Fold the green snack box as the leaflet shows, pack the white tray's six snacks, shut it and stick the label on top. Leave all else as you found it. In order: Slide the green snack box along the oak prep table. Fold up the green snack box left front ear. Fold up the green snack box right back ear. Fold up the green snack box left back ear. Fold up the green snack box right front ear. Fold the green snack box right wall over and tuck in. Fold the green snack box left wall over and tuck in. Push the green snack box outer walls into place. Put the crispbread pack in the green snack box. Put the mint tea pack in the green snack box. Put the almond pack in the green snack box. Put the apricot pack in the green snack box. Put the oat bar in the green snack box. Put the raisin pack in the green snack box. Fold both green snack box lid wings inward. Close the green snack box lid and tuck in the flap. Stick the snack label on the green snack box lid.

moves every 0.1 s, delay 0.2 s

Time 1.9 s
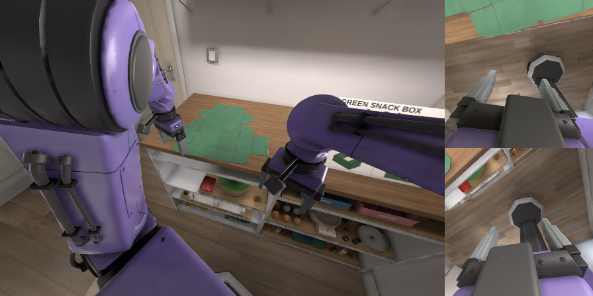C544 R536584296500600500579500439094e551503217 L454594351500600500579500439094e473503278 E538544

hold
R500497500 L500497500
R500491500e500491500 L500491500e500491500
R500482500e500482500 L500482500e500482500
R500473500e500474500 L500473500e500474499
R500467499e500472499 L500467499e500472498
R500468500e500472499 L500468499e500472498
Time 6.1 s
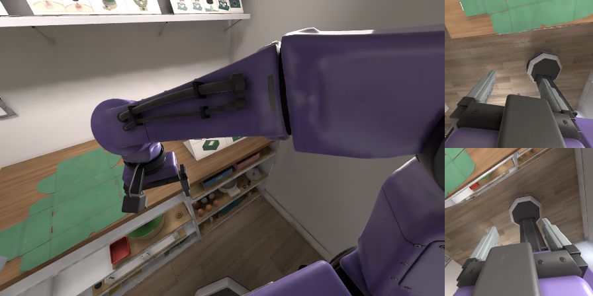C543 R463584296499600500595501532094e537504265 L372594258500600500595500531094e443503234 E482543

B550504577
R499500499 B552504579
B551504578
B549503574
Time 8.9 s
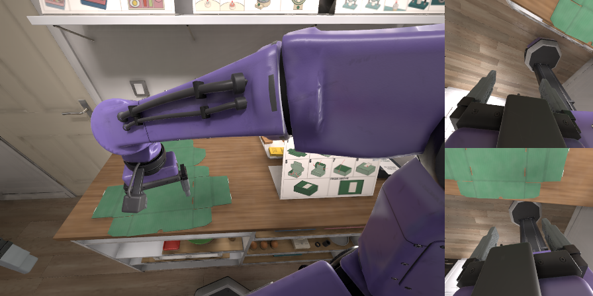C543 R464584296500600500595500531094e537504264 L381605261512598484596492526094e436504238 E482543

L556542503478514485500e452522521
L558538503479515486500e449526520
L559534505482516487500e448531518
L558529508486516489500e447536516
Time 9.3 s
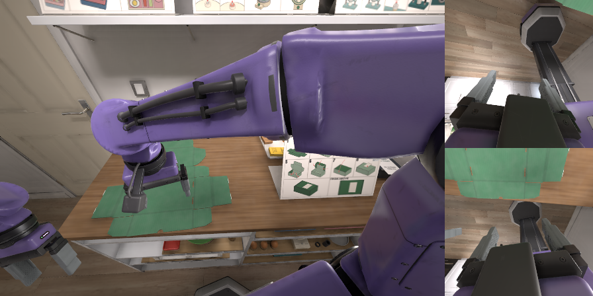C543 R464584296500600500595500531094e537504264 L397619262524587458597481516094e422509245 E482543

L556523512490516491500e447540512
L552516517495514494500e447543507
L547510523501511496500e448546502
L540506528507508496500e450549496
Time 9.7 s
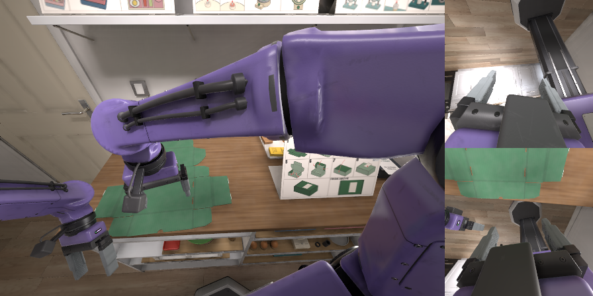C543 R464584296500600500595500531094e537504264 L418630265524573436595469501094e402524251 E482543

L531503531512507496500e452551491
L520501533516506496500e454553485
L509498536520503497500e458553480
L497495539522499499500e462551474
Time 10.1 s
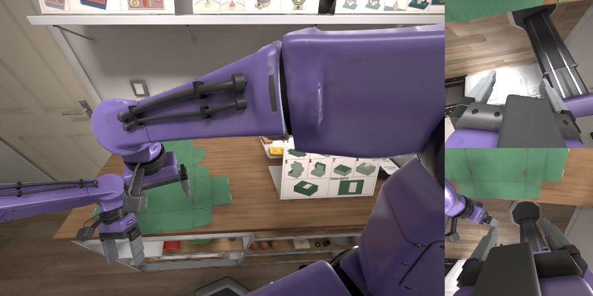C543 R464584296500600500595500531094e537503264 L431632274520576439593466489094e386540250 E482543

L485493541523494502500e467547470
L473490541523489504500e472543467
L464488538522486506500e477538466
L456487534521484508500e481531464
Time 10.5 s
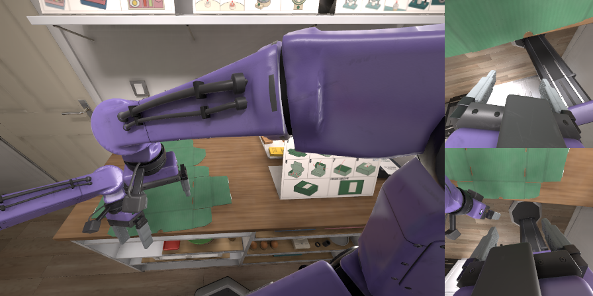C543 R464584296500600500595500531094e537504264 L430631286521589459593469481094e375556241 E482543

L452487528519483509500e485526465
L450486523516482509500e488521466
L452487517514483509500e492517472
L456488512511485508500e494513475
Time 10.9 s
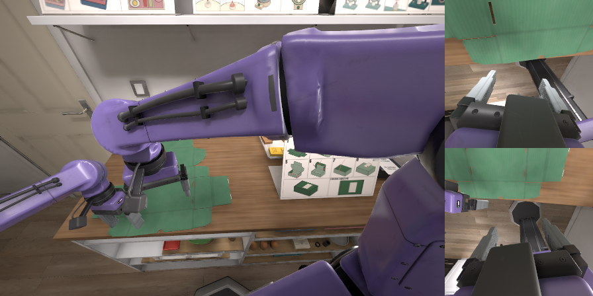C543 R464584296500600500595500531094e537504264 L416627297518597484598480493094e369565230 E482543

L463490507508488507500e496511481
L472492504506491506500
L483495502504494504500
hold
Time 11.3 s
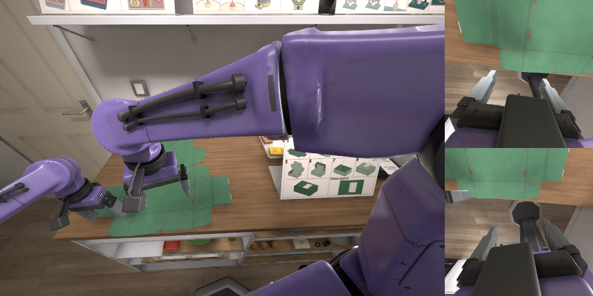C543 R464584296500600500595500531094e537504264 L403623301512599497599488507094e368568224 E482543

hold
hold
L500500500
hold
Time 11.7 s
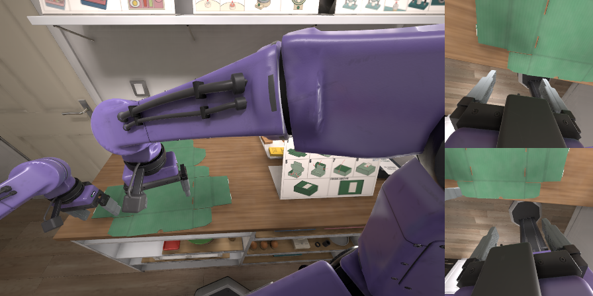C543 R464584296500600500595500531094e537504264 L398622302509600501599491512094e367569221 E482543

R499502501500499499500
R496504502500498498500e497504512
R493508505500497497500e494507523
R489511508499496497500e492511533
R486515511499496496500e489516540
R482518514500496497500e487522547
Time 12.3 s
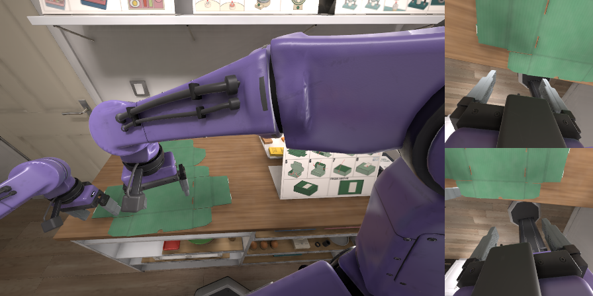C543 R463585297501600500594499533094e536505267 L398622302509600501599491511094e367569221 E482543

R479520518500496497500e486529552
R476523522e486536555
R474526527501500500500e486543556
R473529531501503502500e487549554
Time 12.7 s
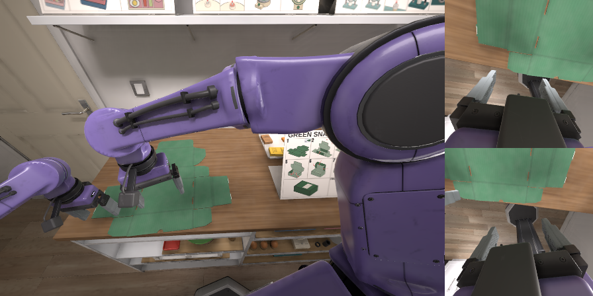C543 R457590301506600499593495538094e532511282 L398622302509600501599491511094e367569221 E482543

R474532535501506503500e488554551
R477535537501508503500e490558546
R482538538502511503500e492559540
R487540538502512503500e495558533
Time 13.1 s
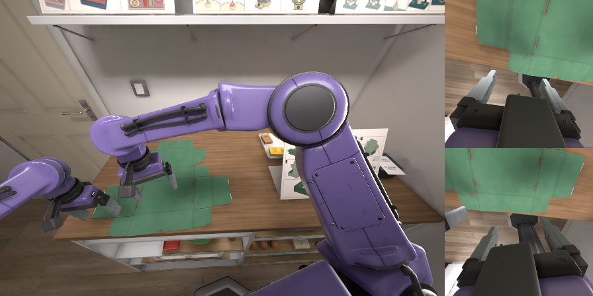C543 R448601311505600499593495535094e526531303 L398622302509600501599491511094e368569221 E482543

R492540536502513502500e497554526
R496538532501513501500e498549520
R499534527501512501500e499541515
R501528520501509500500e500532510
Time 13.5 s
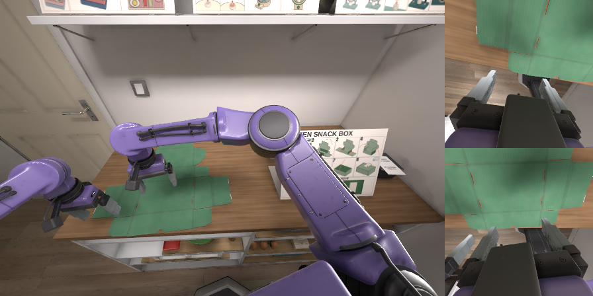C543 R443613324503600500597497522094e524549312 L398622302509600501599491511094e368569221 E482543

R501519513501506500500e500521506
R501510507
hold
hold
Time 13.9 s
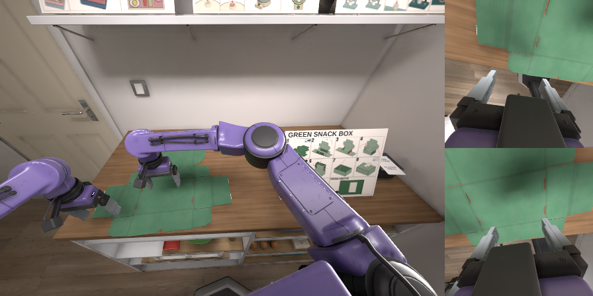C543 R443622330503600500599497513094e524557315 L398622302509600501599491511094e368569221 E482543

hold
R499516499 L503504500500500500466
R497532499 L506508501
R496547499e493524500 L509512501
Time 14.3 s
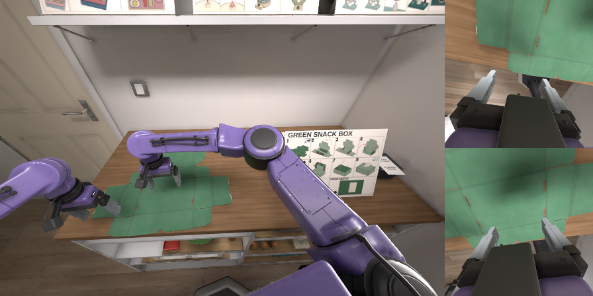C543 R443623331503600501599497512094e524558315 L398622302509600501599491511094e367569221 E482543

R495550499e493530500 L509513502
R495551499 L509513501
R496549499 L510513501
R497538499500500501500 L510513501
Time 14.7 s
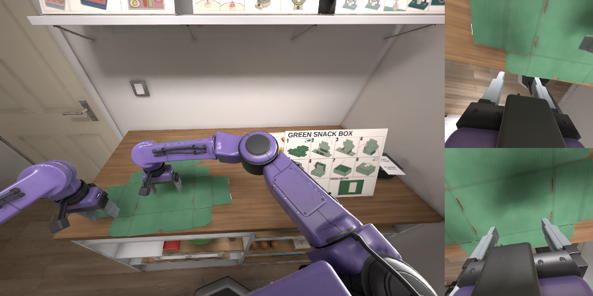C543 R442635331503600501599496512094e522564315 L401625302509600501599491511060e368570222 E482543

R499525499 L510513501
R499512500 L510513501
R502506500 L510513501
R513505501 L509514501
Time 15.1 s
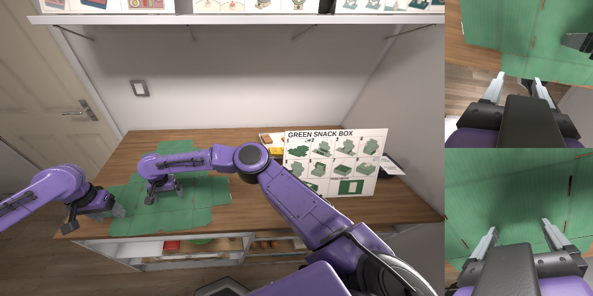C543 R441648330503600500599497512094e519571314 L404629302509600501599491512060e368571224 E482543

R526505503e524497513 L508514502
R538504505 L509514502e501505506
R545504505 L511513502e501505506
R546504505500500497500 L512513502e501507505
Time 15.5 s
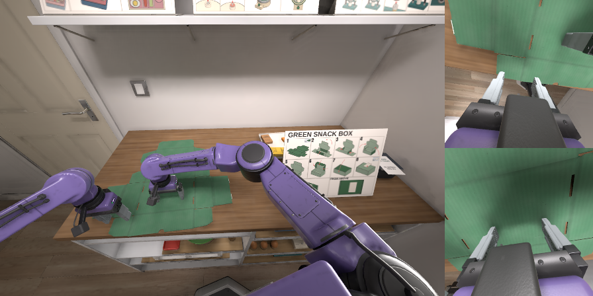C543 R443648331500600500599500512094e523571317 L407634303509600501599491512060e369572226 E482543

R543504505 L510513502e501505505
R531506504 L508513501e501504505
R519507503 L508513501e501503505
Re500498500 L507509501e502503506
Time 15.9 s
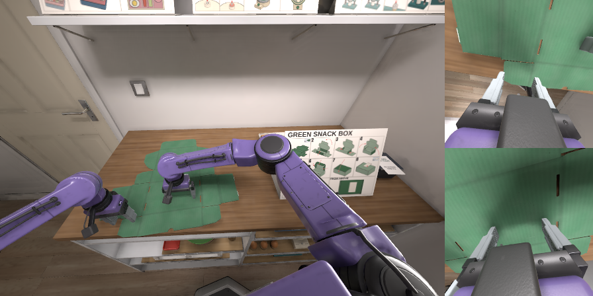C543 R456648332500600500599500511094e535569322 L410638303509600501599491511060e368573228 E482543

hold
hold
hold
hold
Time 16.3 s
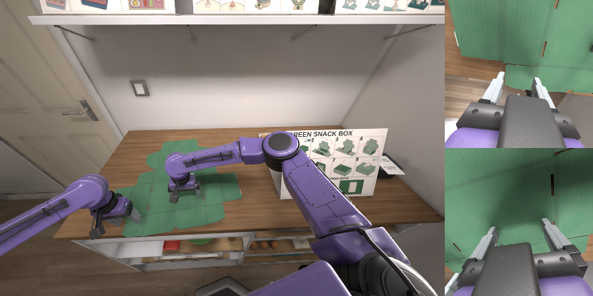C543 R460648333500600500599500511094e539568323 L412642304509600501599491511060e369574230 E482543

hold
hold
L500500502
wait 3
L497510497499497500500
L495519493499495500500
L496523492500494500500
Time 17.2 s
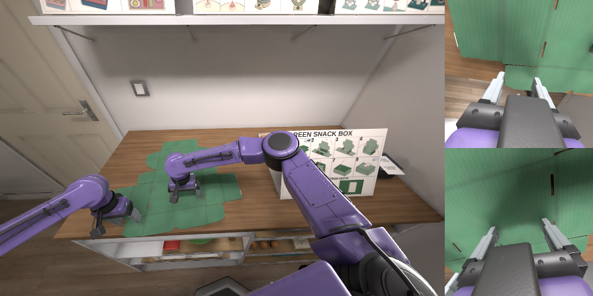C543 R460648333500600500599500511094e539568323 L412642304509600501599491512060e369574230 E482543

L500519496
L507512500
L511506502
L510502502
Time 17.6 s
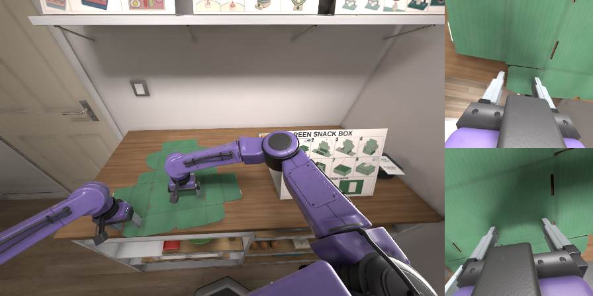C543 R460648333500600500599500511094e539568323 L411648302509600502598491517060e369576228 E482543

L509501502
R504507501 L506496502
L506490502
L506484503
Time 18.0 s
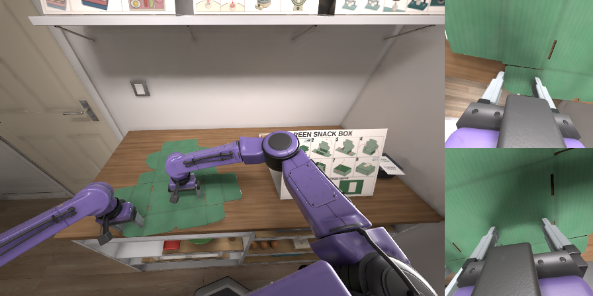C543 R460648333500600500599500512094e539568323 L413648302507600502598493517061e369576230 E482543

L507481503
L508482503e501497502
L509483503500501499500e501499503
L510485503
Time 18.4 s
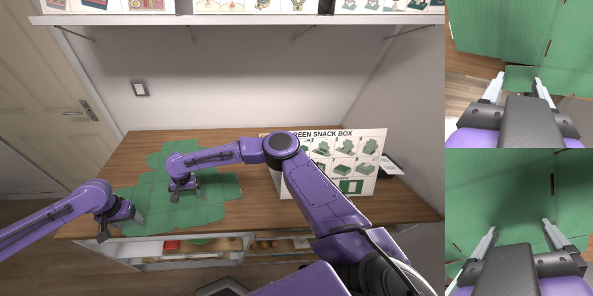C543 R460648333500600500599500512094e539568323 L414644302507600502598492518061e369574230 E482543

L508487503500501498500
L499490501500501495500
L486494499501500491500
L482506498502500485500
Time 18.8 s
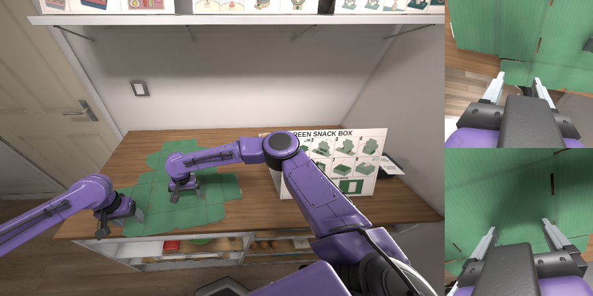C543 R460648333500600500599500512094e539567323 L416638302509600502598491517060e368573230 E482543

L484518498503500481500
L491524500503500481500
L497522501503500484500
L505514502502500490500
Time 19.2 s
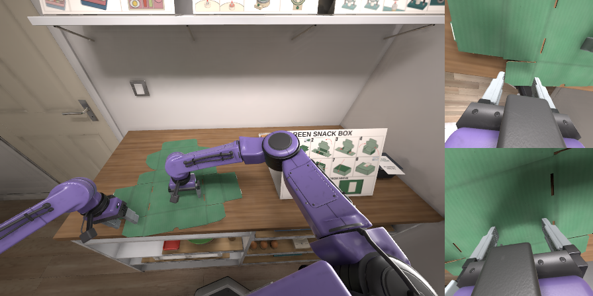C543 R460648333500600500599500512094e539567323 L412641302524597504596475516060e367574224 E482543

L511504503
L515490503
L517478504
L525470506500500502500
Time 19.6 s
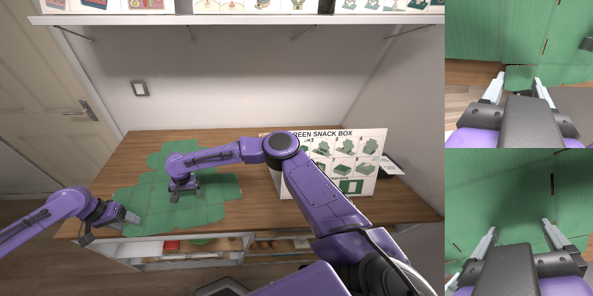C543 R460648333500600500599500512094e539567323 L413645302535594506592465516061e367577221 E482543

L533469507499500505500
Re494503499 L542475509499500506500e505494529
L549485509499500506500
L550497509
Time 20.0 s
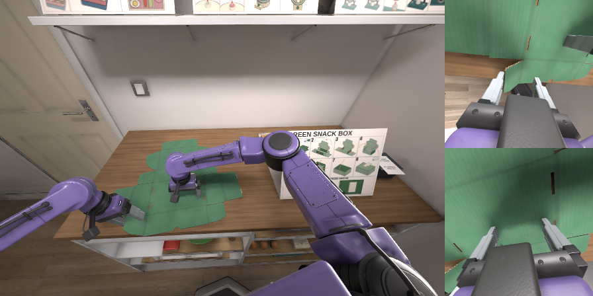C543 R460648333500600500599500512094e539568323 L422635304530595506594469516060e368573226 E482543

L547508509
L539518507
L532525506
L522527504e508512518
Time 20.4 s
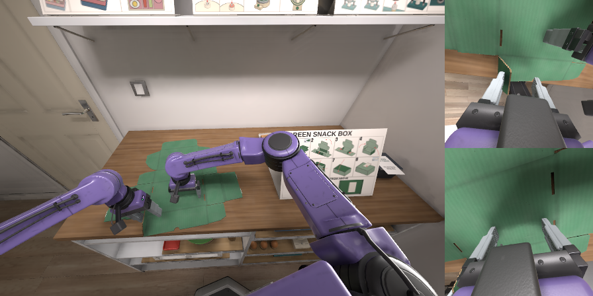C543 R460649333500600500599500512094e539568323 L436635306527596505595473517060e370573236 E482543

L512523503500500500500e506511512
L496502498499500504500e501501502
L481481493498500509500e497488495
L464476487498500514500e494482485
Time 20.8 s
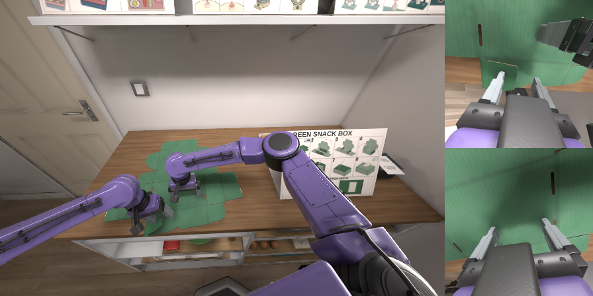C543 R460649333500600500599500512094e539568323 L443642307527596505595473516060e373576243 E482543

L453484484497500517470e492486481
L452502484497500517500e494492483
L459513486496500516500e495498488
L474515491e499500496
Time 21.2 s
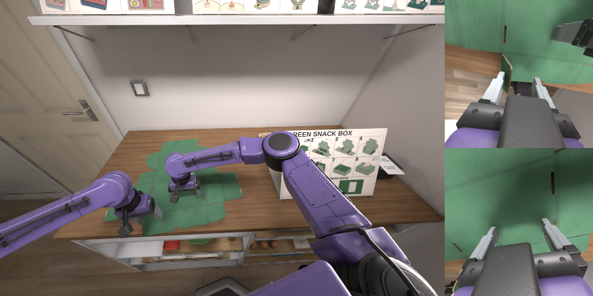C543 R460649333500600500599500512094e539568323 L432636303512599503598488517045e371572239 E482543

L486509496
hold
L498501501500500501470
L499501501
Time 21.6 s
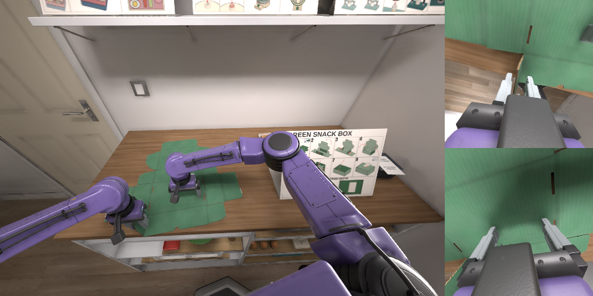C543 R460649333500600500599500512094e539568323 L424640300501600500599499517030e370572236 E482543

hold
hold
hold
hold
L496494512500501501505
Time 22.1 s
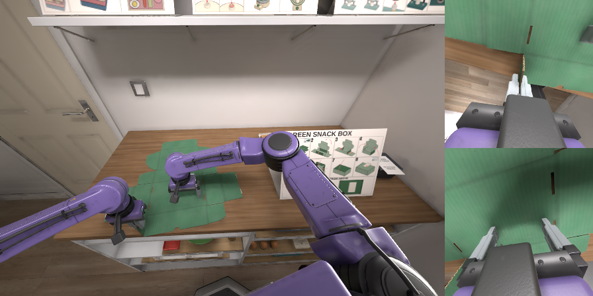C543 R460649333500600500599500512094e539568323 L424640300501600500598499518007e370572236 E482543

L494488524
L492485538
L492488545e511496526
L491495549501500501500e514500530
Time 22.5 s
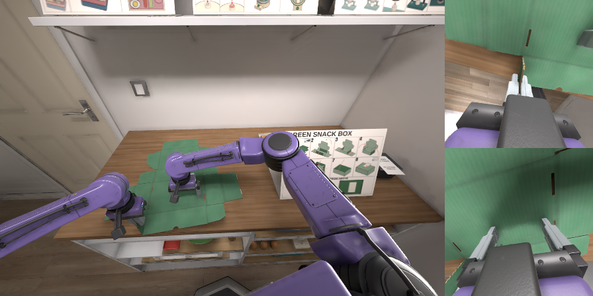C543 R460649333500600500599500511094e539568323 L424638303501600499598499517008e371571238 E482543

L491503550e515505530
L491513547e515508528
R503507499 L492520543e515510527
L494524535e514511522
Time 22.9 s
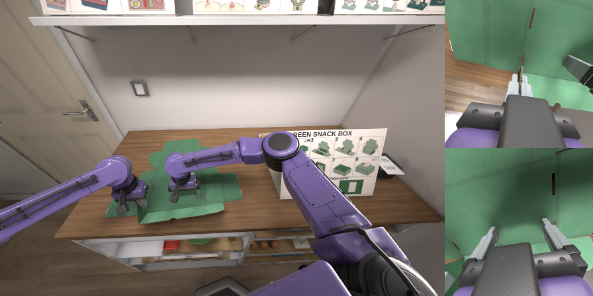C543 R460649333500600501599500510094e539568323 L421636318501600499599499516007e375570247 E482543

L495526526e511513516
L496524517
L498520510
L499515505
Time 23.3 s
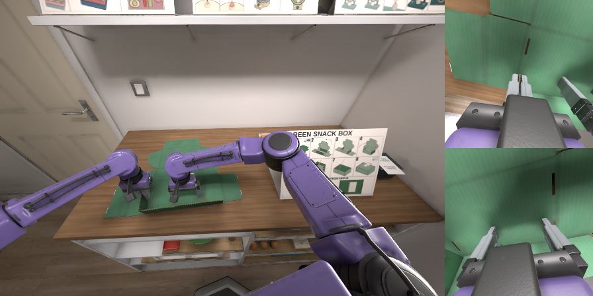C543 R460648333500600500599500510094e539568323 L419641328500600499599500517007e380572255 E482543

L500512501501500501523
L500509499
hold
hold
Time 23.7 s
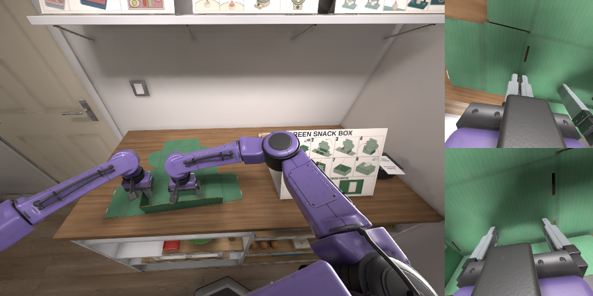C543 R460648333500600500599500510094e539568323 L419644330500600499599500517024e381574257 E482543

R501504499 L500498503500500500540
R494489500500496497500 L501486513
R488472502500493497495 L505475523500500500534
R500462510 L521476525502500500500e517491521
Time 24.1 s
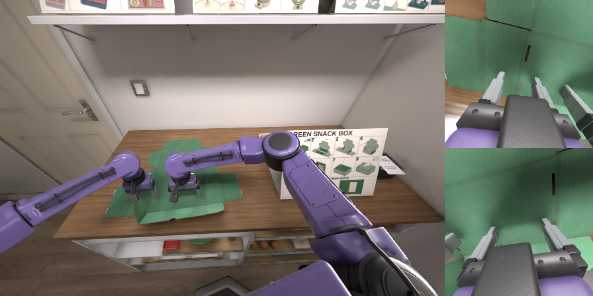C543 R460648333500600500599500511094e539567323 L419645330500600500599500517070e381575257 E482543

R520462518500496500495e523481503 L538486518503500502500e520495522
R541469526500499501495e542487507 L553497510505500503500e521499522
R550475531499499502495 L558505505506500504500e521499520
R547482539499500503495 L550519501506501503500
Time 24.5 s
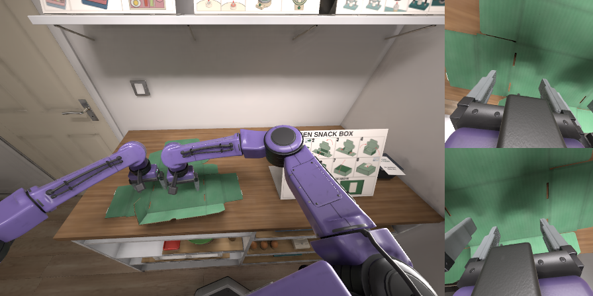C543 R462638336502600500599498516084e540563322 L426639337499600502599501517094e387572262 E482543

R540488546499500504495 L536531496
R531493553499500504495 L519531495e508515507
R526496557499500505495 L508524496501500500500
R524499560499500505495 L502514499
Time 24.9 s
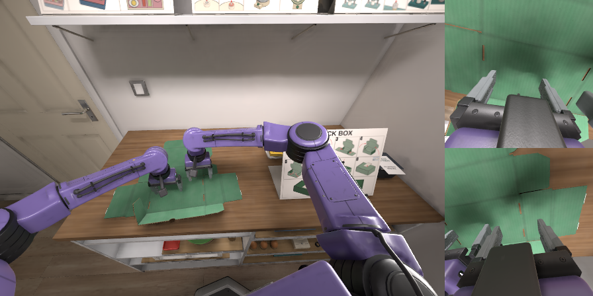C543 R476632349498600500599502517074e554561324 L441645337495600507599503517094e392573268 E482543

R523499558499500505495 L501510500
R517500542500500503495
R510501524500500502495
R504502509500500500496
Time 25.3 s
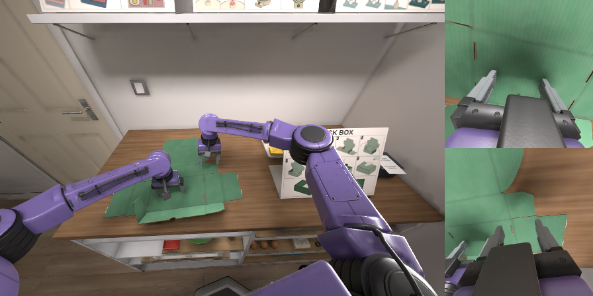C543 R484629370492600498598509517064e558564325 L442647337497600508599502517093e393575269 E482543

hold
hold
hold
R501516502500501500500
R502532503
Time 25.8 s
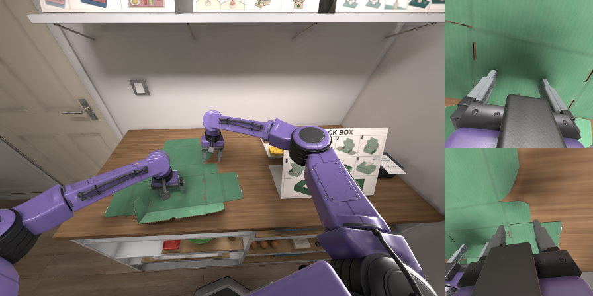C543 R486630372492600498598509517060e558564325 L442647337497600508599501517093e393575269 E482543

R504545504500502500500
R505547504e500522501
R503538503
R500527501
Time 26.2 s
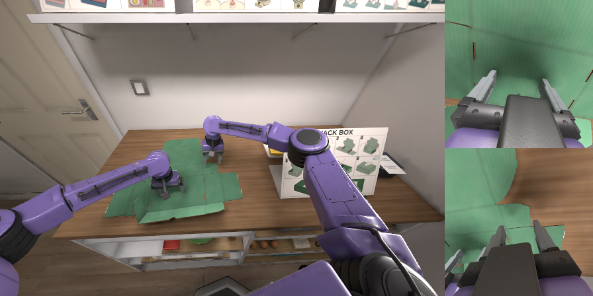C543 R486637372492600498598508516060e557567325 L442647337498600508599501517093e393575269 E482543

R494514501
R490507500
R491502500
R493501501
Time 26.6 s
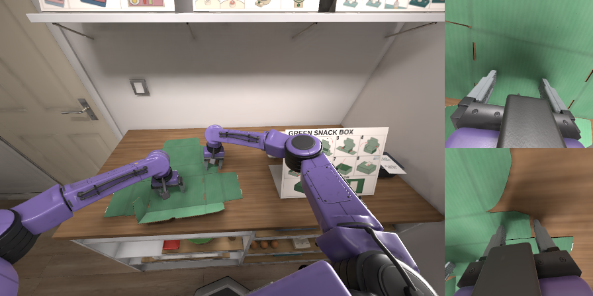C543 R486647372492600498598508515060e556572325 L442646337498600508599501517093e392574269 E482543

R496496501
R495490501
R494484501
R493482500 L500509500
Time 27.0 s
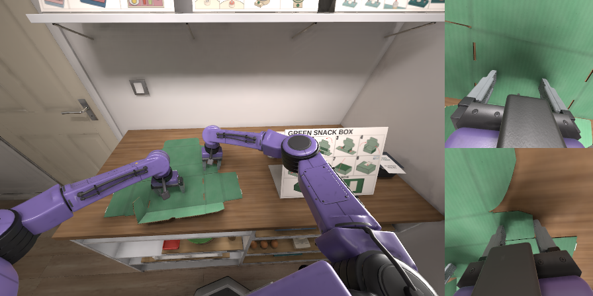C543 R484647372493600499599507515061e554572325 L442646337497600508599501517093e392575269 E482543

R492482500
R491484500e499494499
R490485500e498496499
R491487500500500502500
